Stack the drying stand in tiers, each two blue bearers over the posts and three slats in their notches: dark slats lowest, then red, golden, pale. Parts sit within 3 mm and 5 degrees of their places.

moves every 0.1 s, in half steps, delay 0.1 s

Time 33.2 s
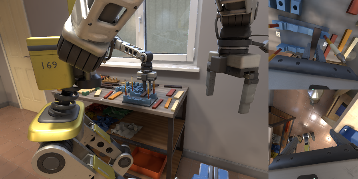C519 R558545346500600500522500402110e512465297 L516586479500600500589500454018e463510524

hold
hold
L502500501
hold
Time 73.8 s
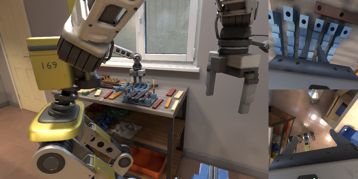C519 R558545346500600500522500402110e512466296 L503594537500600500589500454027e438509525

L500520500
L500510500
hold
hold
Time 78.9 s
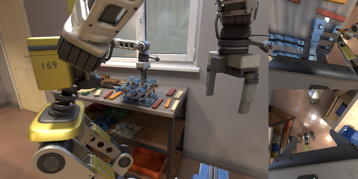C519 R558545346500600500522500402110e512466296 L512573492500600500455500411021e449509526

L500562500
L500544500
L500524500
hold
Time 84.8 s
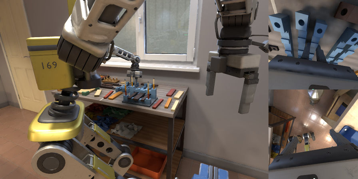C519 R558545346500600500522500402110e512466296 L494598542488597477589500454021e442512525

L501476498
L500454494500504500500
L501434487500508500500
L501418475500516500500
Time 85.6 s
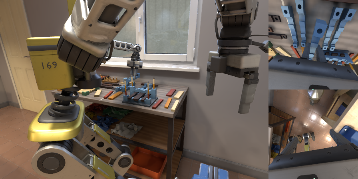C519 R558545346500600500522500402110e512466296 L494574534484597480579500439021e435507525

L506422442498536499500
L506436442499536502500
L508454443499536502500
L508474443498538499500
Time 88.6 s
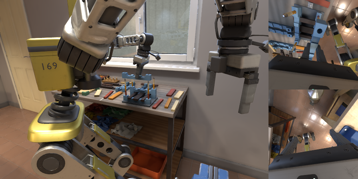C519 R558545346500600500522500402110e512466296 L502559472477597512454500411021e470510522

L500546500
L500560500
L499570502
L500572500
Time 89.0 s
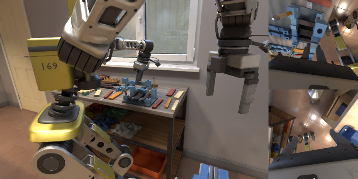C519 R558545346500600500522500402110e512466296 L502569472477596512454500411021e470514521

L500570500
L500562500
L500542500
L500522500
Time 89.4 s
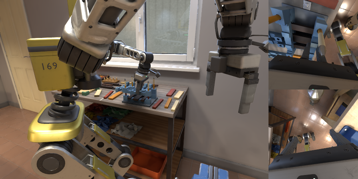C519 R558545346500600500522500402110e512466296 L502584472477597512455500411021e470519521

L500508500
hold
hold
L500500500500500500513
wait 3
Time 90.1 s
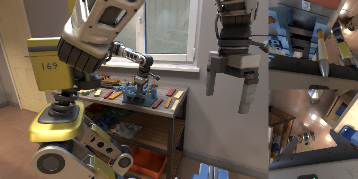C519 R558545346500600500522500402110e512466296 L502587472477597512454500411021e470521520

hold
hold
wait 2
L500498500
L500490500
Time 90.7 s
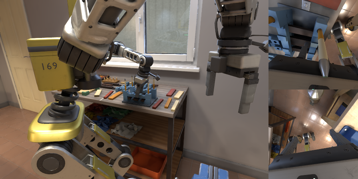C519 R558545346500600500522500402110e512466296 L502587472477597512454500411034e470521520

L500476500
L500454500
L500430500
L500410500e500460504
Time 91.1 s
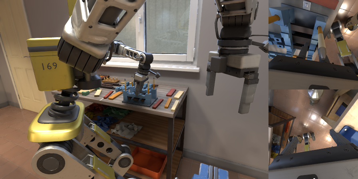C519 R558545346500600500522500402110e512466296 L502582472477597512454500411034e469519521

L499400502499502502497
L497406507498506499500
L490422515499510497500
L483446528498518495500
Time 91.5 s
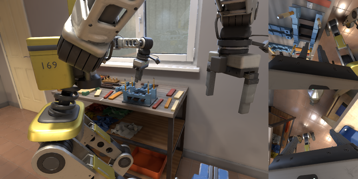C519 R558545346500600500522500402110e512466296 L502562472478597512453500412031e468511522

L478470539494526493500
L472488549491530490500
L469498552491534490500
L468500554491536490500
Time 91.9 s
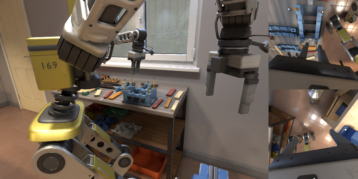C519 R558545346500600500522500402110e512466296 L497554480486598511438500421031e454507525

L468502554490536492500
L468502554490536492500
L467502551488536491500
L462508547488536493500
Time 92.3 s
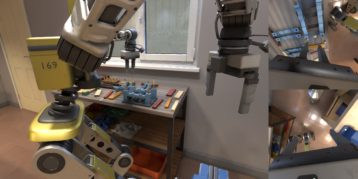C519 R558545346500600500522500402110e512466296 L490554492495600506420500440031e430505524

L456518541488536493500
L451530532487538495500e413496459
L445542526487538495500
L441550520487536495500
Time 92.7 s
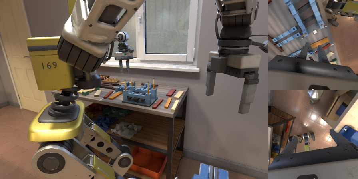C519 R558545346500600500522500402110e512466296 L480558500501600497407500464031e409503516

L436556516488536497500
L434556515487536499500
L434556515486538499500e460496465
L434556515486536499500e472498472
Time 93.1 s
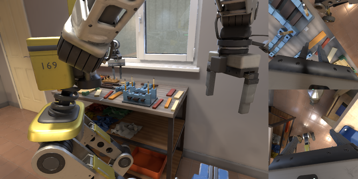C519 R558545346500600500522500402110e512466296 L467569504501599487401500490031e396500506

L437558514487536501500e483496483
L444556512490532503500e491502490
L454550512490526503500
L468540509495516502500
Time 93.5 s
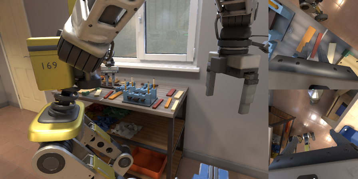C519 R558545346500600500522500402110e512466296 L454582507497597477401500515031e392500502

L481530503497510501500
L493516502
L497508501
hold
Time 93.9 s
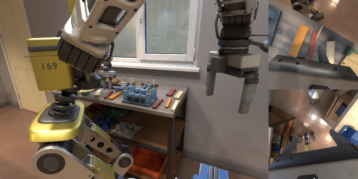C519 R558545346500600500522500402110e512466296 L449588508494597475403500524031e392500503

hold
hold
L501510498
L501524498
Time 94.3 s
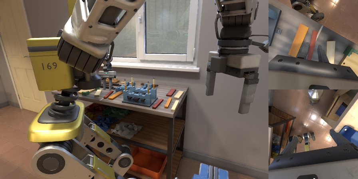C519 R558545346500600500522500402110e512466296 L449589508494597475403500524031e392500503

L501536498
L500540500
L500530500
L500520500
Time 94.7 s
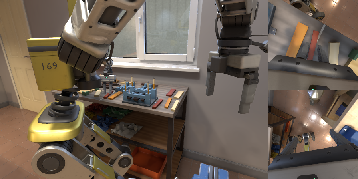C519 R558545346500600500522500402110e512466296 L449596508494597475403500524031e395501506

Le503506503
hold
hold
L500502500500500500469
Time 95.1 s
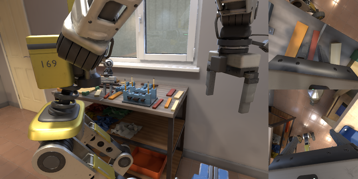C519 R558545346500600500522500402110e513465296 L449598508494597475403500524031e396502507

hold
hold
hold
L500498500
L500488500
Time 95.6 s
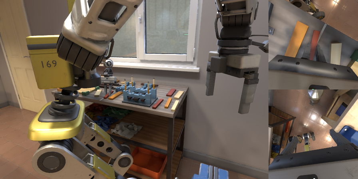C519 R558545346500600500522500402110e513465296 L449598508494597475403500524018e396502507

L500474500
L500454500e478494479
L503432499
L513416494500502500500
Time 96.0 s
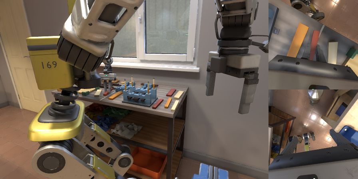C519 R558545346500600500522500402110e512466296 L449591508494597475403500524018e394501504

L522410487500504500500e490486487
L538412480499506502500e501496503
L551418473498506499500e515502517
L561424466498508499500e533510530
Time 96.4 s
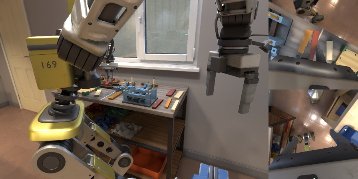C519 R558545346500600500522500402110e513465296 L455572505493597476404500527018e391498501

L566426464500510500500e548512542
L571436461499512502500
L576446459498512499500
L581464457498512499500
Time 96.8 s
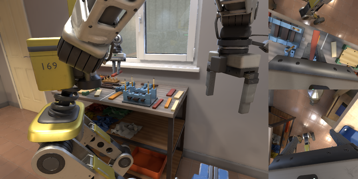C519 R558545346500600500522500402110e512466296 L470557497491597476406499534018e400501510

L585480454500512500500
L581500457500512500500
L573516462498510499500
L554538472499506497500
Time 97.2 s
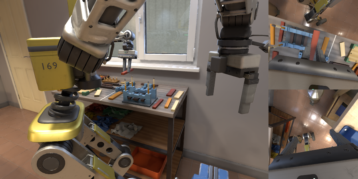C519 R558545346500600500522500402110e512466296 L487554488488597477410499543018e422504522

L533556481501504498500
L516570491
L505576498
L499570502
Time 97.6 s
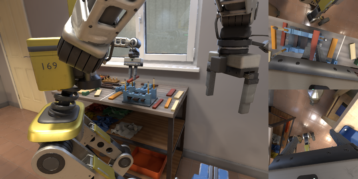C519 R558545346500600500522500402110e512466296 L494567484488597477411500545018e433506525

L499556502
L500538500
L500524500
L500512500
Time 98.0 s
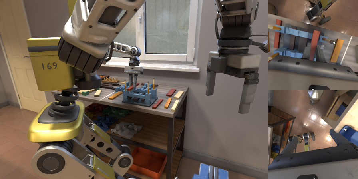C519 R558545346500600500522500402110e512466296 L493578484488597477411500545018e435508525

hold
L500500500
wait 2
L498504499
L496510499
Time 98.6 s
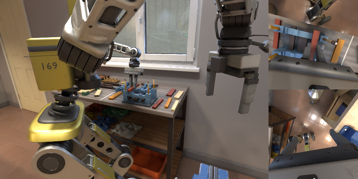C519 R558545346500600500522500402110e512466296 L494579485489597477411500545018e436508525

L496516499
L498518499
L500516500
L502512501
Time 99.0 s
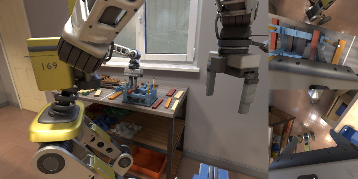C519 R558545346500600500522500402110e512466296 L493582484488597477411500545018e436509525

hold
hold
hold
L498500499500502500510
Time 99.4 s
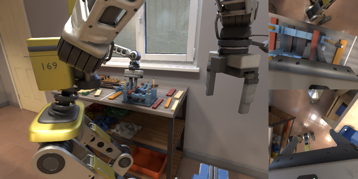C519 R558545346500600500522500402110e512466296 L493583484489597477411500545018e436509525

L500500500500502500509
L500500500
hold
L500494500
L500486500
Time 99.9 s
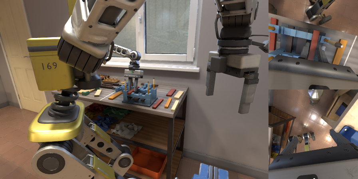C519 R558545346500600500522500402110e512466296 L493583484488597477411500546027e436509525

L505474498
L516458493503500499500
L531450486505500498500
L550448477508500497500e554502506
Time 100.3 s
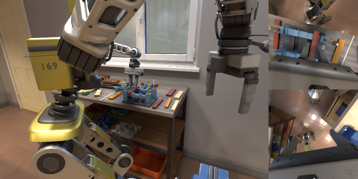C519 R558545346500600500522500402110e512466296 L494578484489597478411500546027e437509525

L567456471511502494503
L579472464514502493500
L582496461514502493500
L584518462514502493500
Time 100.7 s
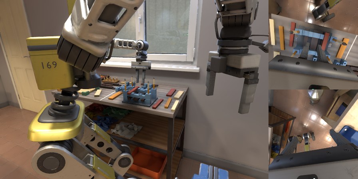C519 R558545346500600500522500402110e512466296 L508569478492599486411500546027e452510525

L578540466514502493500
L573556468514502493500
L560564472511502494500
L545564479507502494500e549522474
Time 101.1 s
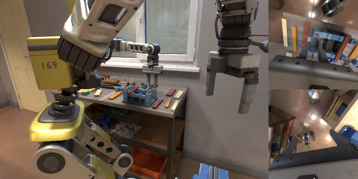C519 R558545346500600500522500402110e512466296 L525576470497600496412499548030e472516520

L529554488504502495500
L515540495
L505528498
L500514500
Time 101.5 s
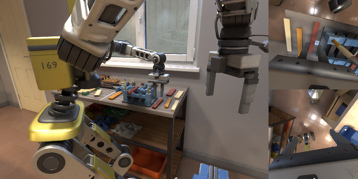C519 R558545346500600500522500402110e512466296 L532588467500600500413500549030e480520516

hold
hold
L500500500
hold
hold
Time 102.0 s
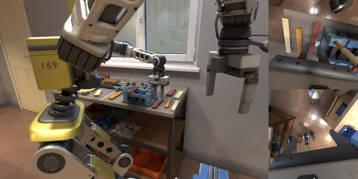C519 R558545346500600500522500402110e512466296 L532589467500600500413500549030e480521516

L501512498
L501524498
L500536500
L500540500
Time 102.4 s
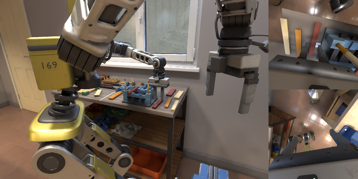C519 R558545346500600500522500402110e512466296 L532593467500600500413500549030e481522515

L498532499
L500520500
hold
L500506500500500500469
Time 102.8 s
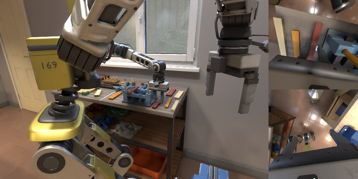C519 R558545346500600500522500402110e512466296 L532598467500600500413500549031e481525514

hold
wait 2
L500504500
L500496500
L500480500
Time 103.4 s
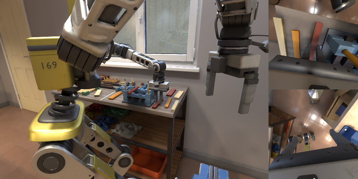C519 R558545346500600500522500402110e512466296 L532598467500600500413500549018e481525514

L497450501
L495426502
L494406504
L493396506
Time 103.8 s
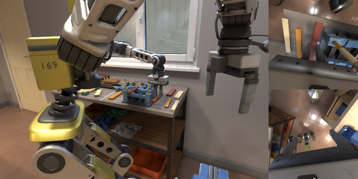C519 R558545346500600500522500402110e512466296 L531586467500600500413500549018e480521516

L490392509
L488394508500498500500
L482402514
L475416520
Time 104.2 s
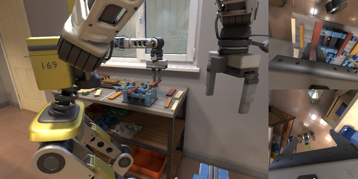C519 R558545346500600500522500402110e512466296 L529566469500600500412500548018e477512519

L463448528499498502500
L454484536499496502500
L454526536
L460556530502498501500
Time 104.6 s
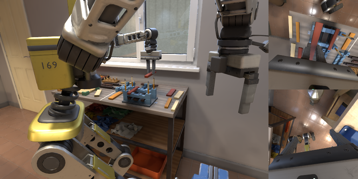C519 R558545346500600500522500402110e512466296 L520555476500600499411500546018e468508522

L474576518502498501500e467512506
L487582510
L496574505
L499562502
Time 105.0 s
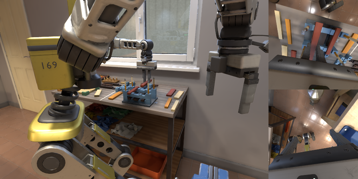C519 R558545346500600500522500402110e512466296 L516571479499600500411499546018e460511524

L501542498
L500526500
L500512500
hold
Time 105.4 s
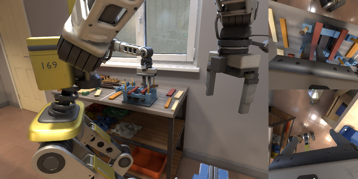C519 R558545346500600500522500402110e512466296 L516579479500600500411500546018e460514524

hold
L500500500
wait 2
L500506500
L500510500
L500516500
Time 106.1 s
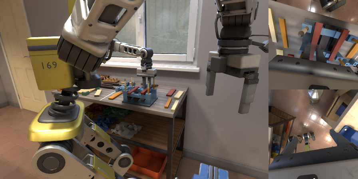C519 R558545346500600500522500402110e512466296 L516580479500600500411500546018e460514524

L500518500
L500516500
L500510500
hold
